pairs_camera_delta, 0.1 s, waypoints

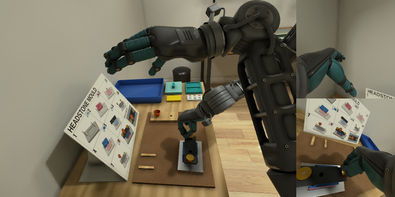R 160 147 740, 12 84 53, -76 -27 59, 0, tips 27 49 119, 22 55 125, 5 55 123, -10 42 58. L -28 -68 373, -70 42 58, 67 11 73, 96, tips 15 12 123, 21 -106 124, 4 -106 125, -13 -107 122. Camera 1435, -13 -84 -53

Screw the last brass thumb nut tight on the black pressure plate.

R: position x=+3 y=+2 z=-3 rotation rx=-0.1 ry=+0.0 rz=-0.3 grip=+8 thumb thumb_x=-10 thumb_y=-14 thumb_z=+6 index index_x=+1 index_y=+3 index_z=+1 middle middle_x=+2 middle_y=+4 middle_z=+2 ring ring_x=+0 ring_y=-2 ring_z=+8 | L: position x=+1 y=+0 z=+0 rotation rx=-0.2 ry=+0.4 rz=-0.3
